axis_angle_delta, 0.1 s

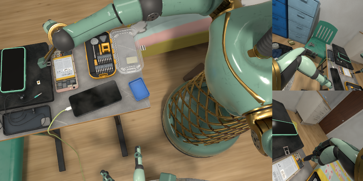R 542 -238 112, 2 -9 -100, 34 -94 9, 4, tips 13 31 104, 20 48 104, 6 47 105. L 425 167 212, 19 -87 -45, -88 -35 32, 81, tips 13 10 103, 18 -89 104, 3 -89 105. Camera 398 200 853, -7 -29 -95, -97 22 0

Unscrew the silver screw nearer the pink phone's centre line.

right position: 0.0 0.0 -0.2; rotation: 0.69 0.72 -0.06 0.2; gripper: 0.0; thumb: 0.2 1.6 -0.6; index: -0.3 -1.1 -0.5; middle: -0.1 -0.7 -0.4
left position: 0.1 0.0 0.0
